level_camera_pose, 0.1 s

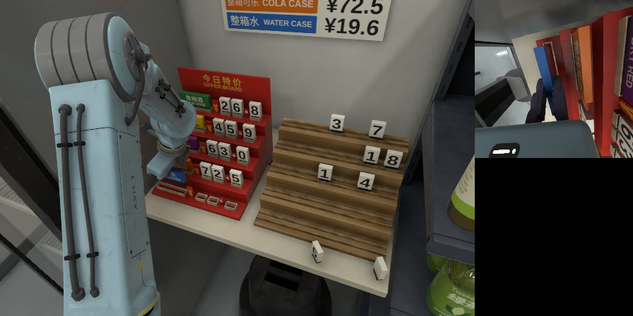R -245 578 590, -31 94 13, 40 0 91, 11. Base. Camera 678, -7 69 72, 99 11 0
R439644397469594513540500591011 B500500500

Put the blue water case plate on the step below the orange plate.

R437649398469594514541500591007
